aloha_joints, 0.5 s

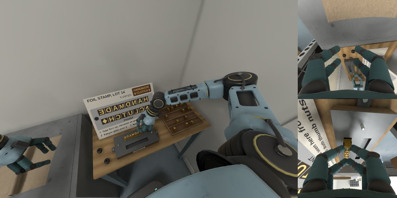R joints 89 62 -113 119 96 -46 -129, 397 -135 919, 2 47 -88, -100 4 0, 8, tips 18 -12 130, 19 13 131, -19 5 128, -19 -5 128. L joints 111 71 -115 111 -70 76 19, 421 264 1019, -8 -28 -96, 96 -27 0, 33, tips 19 25 131, 19 -24 131, -19 -24 131, -19 24 131. Torso joints 751. Base. Head -28 45. Camera 125 -38 1454, 62 -34 -71, -48 -88 0
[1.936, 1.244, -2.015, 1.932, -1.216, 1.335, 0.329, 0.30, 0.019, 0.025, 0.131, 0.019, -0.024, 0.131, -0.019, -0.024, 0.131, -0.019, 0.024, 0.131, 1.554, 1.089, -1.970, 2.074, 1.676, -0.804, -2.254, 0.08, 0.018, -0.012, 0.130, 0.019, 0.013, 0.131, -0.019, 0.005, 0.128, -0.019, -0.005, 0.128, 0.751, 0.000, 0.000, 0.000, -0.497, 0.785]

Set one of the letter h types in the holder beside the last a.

[1.935, 1.243, -2.015, 1.931, -1.215, 1.335, 0.328, 0.29, 0.019, 0.024, 0.131, 0.019, -0.024, 0.131, -0.019, -0.024, 0.131, -0.019, 0.024, 0.131, 1.542, 1.077, -1.976, 2.070, 1.652, -0.784, -2.223, 0.00, 0.018, 0.008, 0.120, 0.019, -0.018, 0.113, -0.019, -0.015, 0.116, -0.019, 0.015, 0.116, 0.751, 0.000, 0.000, 0.000, -0.497, 0.785]
